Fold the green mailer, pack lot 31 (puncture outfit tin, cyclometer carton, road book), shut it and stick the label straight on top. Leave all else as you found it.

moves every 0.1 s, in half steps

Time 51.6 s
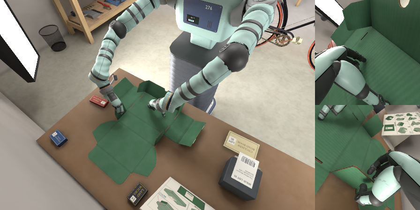C556 R444677362490598485567496425013t514522590i514557591m505537562e445622453 L491688367499600500580501440063t513513602i513412604m505463562e559593356

Rt501504500i501495500
Ri501495500
Rt500502500i500495500
Rt500502500i500495500
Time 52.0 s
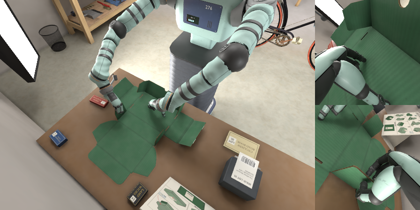C556 R444677362490598485567496425006t515525590i515551591m505537562e445622453 L491688367499600500580501440063t513513602i513412604m505463562e559593356

Rt500502500i501495500 Lt501493501
Rt500503500i501495500
Rt500503500i501495500
Rt500503500i500495500
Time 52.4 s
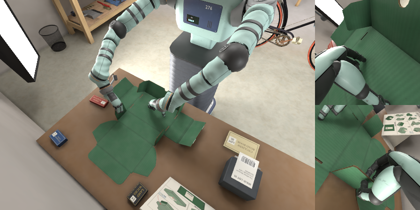C556 R444677362490598485567496425001t515528590i516546592m505537562e445622453 L491688367499600500580501440063t513512602i513412604m505463562e559592356

Rt500499500i500499500
Rt500504497i500496497m500500499
Rt501511494i502492493m500500497
Rt502517490i503487489
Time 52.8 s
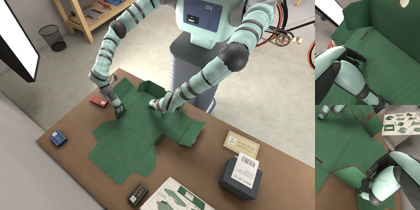C556 R444677362490598485567496425000t515530589i516542590m505537561e445622453 L491688367499600500580501440063t513512602i513412604m505463562e559592356

Ri503488491m500500497
Rt502517491i503486491m500500497 Lt500492502
hold
R503498503m500500497
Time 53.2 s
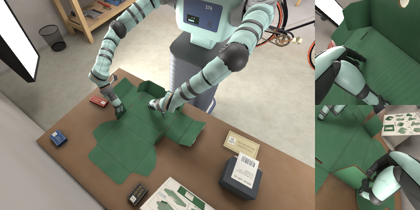C556 R444677362490598485567496426000t514531590i516543591m505537558e445622453 L491688367499600500580501440063t512513602i513412604m505463562e559593356

R513492512499496504500t503516490i503486489
R524488525496492505500
R532490534496490505500m500500498
R534498534496490505500
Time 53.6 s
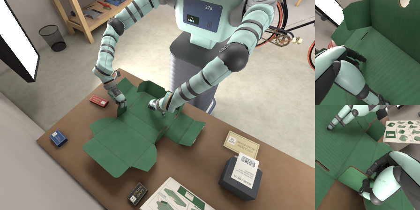C556 R449674367487597482571496430000t513531590i516543591m505537555e442622460 L491688367499600500580501440063t513512602i513412604m505463562e559592356

R534504534498490506500e486498536
R533510536498490506500m500500498e486500534
R534518534499490504500e493508533
R533526532499490504500e496512528
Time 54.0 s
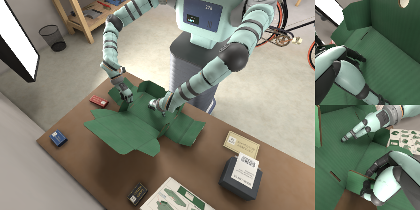C556 R455674374484596477576498435000t510530590i517541590m506539551e439622467 L491688367499600500580501440062t512512602i513412604m505463562e559593356

R531534529499490504500
R528540526499490504500
R519550520499492502500
R511554511502494501500t507519488i503489491 Lt502492501
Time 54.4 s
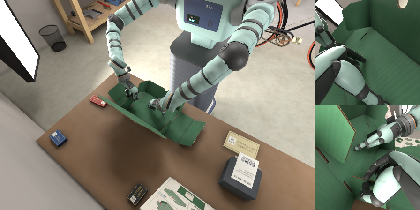C556 R461679380480594473579499439000t510527591i517538588m506537548e439624472 L492688368499600500580501440062t510512602i511412604m505463562e559593356

R503546503i502490492m499500504 Lt503493501
R496538493
Lt505493502
Li504514504
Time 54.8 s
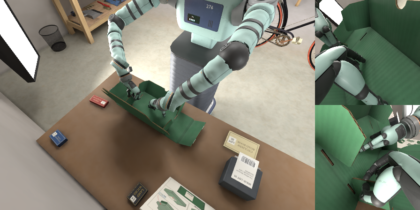C556 R462680380479594473580501440000t509526591i517538589m507537548e439625473 L492688368499600499580501440062t510512602i511412604m505463562e559593356

Lt506493502
Lt507493502
Li504514503
Lt507493502i504514503
Lt508493502i505514503
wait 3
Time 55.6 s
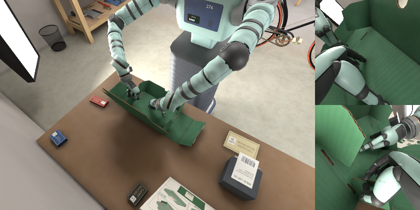C556 R462680380479594473580501439000t509526591i517538589m507537548e439625473 L492688367499600500580501440061t511512602i513413604m505463562e559593356

Lt508494501
hold
Lt509494501
hold
Lt509495501
hold
hold
Lt508495501
hold
hold
hold
Lt507495501
hold
hold
hold
hold
hold
hold
Li503513503
Lt506495501
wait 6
Li502513503
Lt505495500
hold
hold
Li503514503
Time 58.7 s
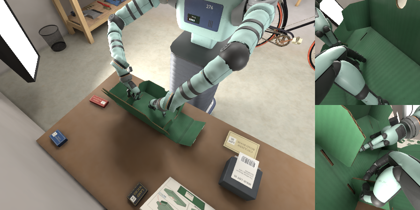C556 R462680380479594473580501439000t509526591i517538589m507537548e439625473 L492688368499600500580501440061t511512601i513413604m505463562e559593356

hold
Lt505494502
Lt505493502
hold
Lt505492502
hold
Lt505491502
hold
hold
hold
hold
Lt505491502
hold
hold
hold
hold
Lt506490502
hold
Li504514503
hold
hold
hold
hold
Li503514503
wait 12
Lt505490503
hold
hold
hold
hold
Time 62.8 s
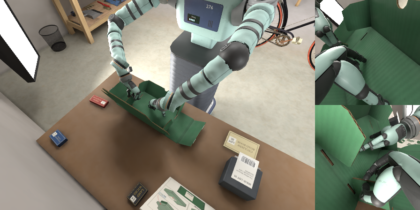C556 R462680380479594473580501439000t509526591i517538589m507537548e439625473 L492688368499600500580501440061t512511602i513413604m505463562e559593356

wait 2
Lt506491502
hold
R493536494 Lt505492501
R496540499 Lt505493501
R499544502
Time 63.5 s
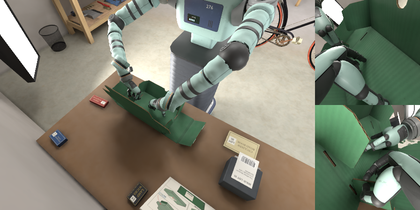C556 R463681381478594473580501440000t508526592i517538589m507537548e439625474 L492688367499600499580500440060t512511602i513412604m505463562e559593356

R499544502
Rt508521487 Lt505494501
hold
R492530492 Lt505494501i502514503
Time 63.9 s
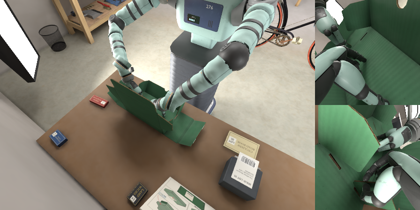C556 R464683382478594472580501440000t508526592i517538589m507537547e439626475 L492688367499600500580501440061t512511602i513413604m505463562e559593356

hold
Lt505495501
R491526489
R491512489511498489500
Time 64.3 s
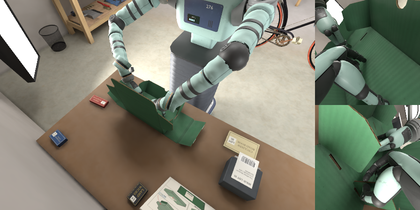C556 R464683382479594473580501440000t508526592i517538589m507537547e439626475 L492688367499600500580501440061t512511602i513413604m505463562e559593356

R489496487517498484500
R488486482524498480500
R487482480530498475500
R484480475532498474500 Li501513503
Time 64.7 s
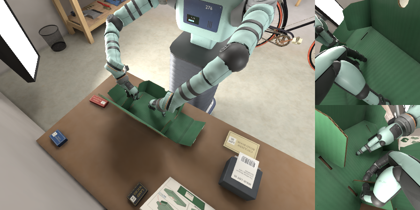C556 R461678380492599490580500440000t509527592i517538589m506538549e439622468 L491688367499600500580501440061t514511602i515413604m505463562e559593356

R483482472532498474500 Li500513503
R489490480522500481500
R496498493510500493500
hold
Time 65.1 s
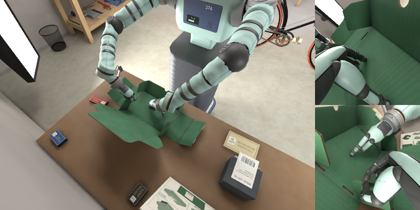C556 R460675377502600503580500440000t510527592i517539589m505538550e441619459 L491688367499600501580501440061t514512602i515413605m505463562e559593356

Li499513503
hold
Rt506518490i502491493m500500502 Li498513502
Rt503508496i501496497m500500501
Rt500499500i500500501
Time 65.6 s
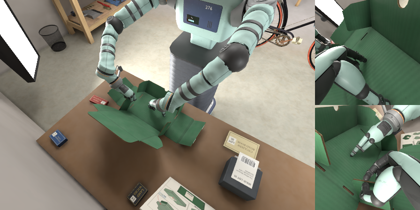C556 R460675377502600503580500440000t510527592i517539589m506538550e441619459 L492688367499600501580501440061t513512602i514413604m505463562e559593356

Ri500501501 Lt503494501
Rt500498500i500502501
Rt501497499i500503500
Rt501496499i499506500 Li498513503
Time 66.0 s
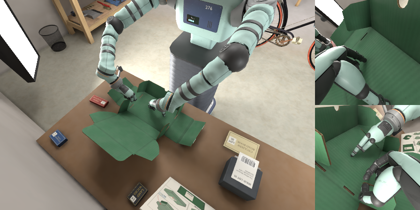C556 R460676377502600503580500440003t510524591i517541590m505538551e441619459 L492688367499600501580501439061t513512602i514413604m505463562e559593356

Rt502493499i498514501m500499505
Rt503495500i498514502m500500506 Li498513502
Rt503498500m500499508
R501500498t502502500i499505501m500499506
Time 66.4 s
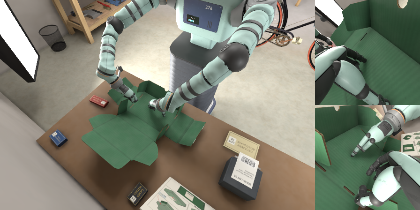C556 R460676377502600503580500440015t513519591i515555591m505537558e441619458 L492688367499600501579501439061t513512602i513413604m505463562e559593356

Rm500500504
Rt501503499m500500503
R497500495
R493500490t501501500
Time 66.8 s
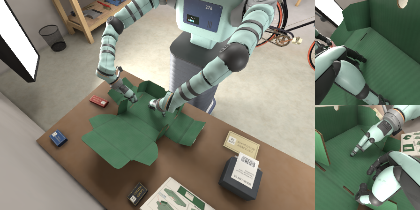C556 R459676377502600503580500440012t514522590i514556592m505537562e441619458 L492688367499600501579501439061t513512602i513413604m505463562e559593356

R489498487
R489498487501500498500
R489498487
R490498485t499500500
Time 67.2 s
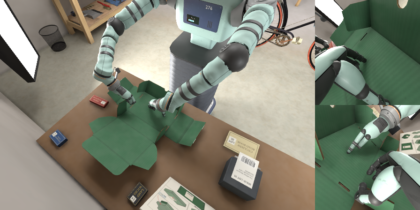C556 R457675374503600503580499440012t515522590i514556592m505537562e443619455 L492688367499600501579501439061t513512602i513413604m505463562e559593356

R490500485
R489500487
R493500490
hold
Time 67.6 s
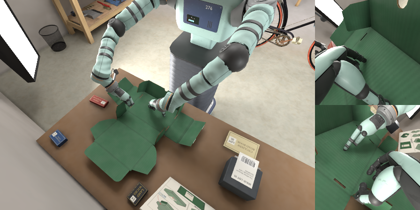C556 R455675372503600503580499440012t515522590i514556592m505537562e444619452 L492688367499600501579501439061t513512602i513413604m505463562e559593356

hold
Rt499499501
Rt498499501
hold
hold
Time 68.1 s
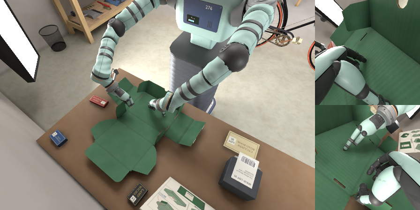C556 R455675372503600503580499440012t514522591i514556592m505537562e444619452 L492688367499600501579501439061t513512602i513413604m505463562e559593356

Rt499500500
hold
hold
hold
Rt500500499
hold
hold
hold
hold
hold
Rt500500501
hold
hold
Rt500501500
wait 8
Rt501500500
hold
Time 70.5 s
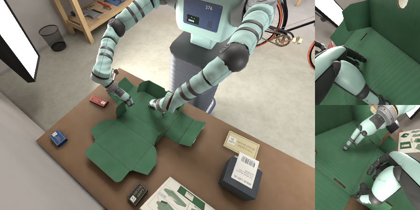C556 R455675372503600503580499440011t514522591i514556592m505537562e444619452 L492688367499600501579501439061t513512602i513413604m505463562e559593356

Rt500499500
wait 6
Rt499500500
hold
hold
hold
Rt500501500
hold
hold
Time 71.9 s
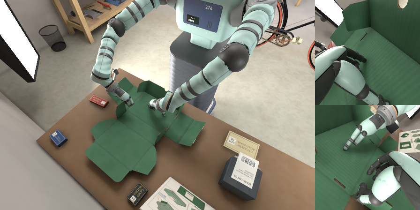C556 R455675372503600503580499440012t514522591i514556592m505537562e444619452 L492688367499600501579501439061t513512602i513413604m505463562e559593356

hold
hold
Rt499500499
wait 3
Rt500499500
hold
hold
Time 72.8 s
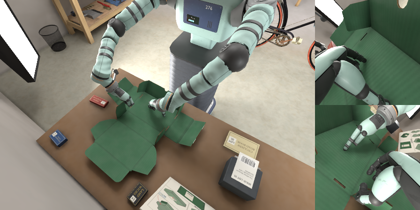C556 R455675372503600503580499440012t514522590i514556592m505537562e444619452 L492688367499600501580501439061t513512602i513413604m505463562e559593356

Rt500500501
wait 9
Rt500500499
hold
hold
hold
hold
hold
Rt499500501
hold
hold
hold
hold
hold
hold
hold
Rt500500499
hold
hold
hold
hold
hold
hold
R493500504t500500501
R484500506
R477502492495502505500
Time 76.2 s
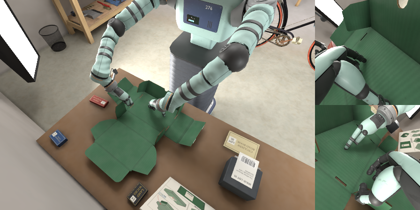C556 R454675373503600503580499440012t514522591i514556592m505537562e444619453 L492688367499600501579501439061t513512602i513413604m505463562e559593356

R476504473489504509500
R477506464485504510500
R475506464484504512500
R473506461484506512500 Lt504494501i502513503
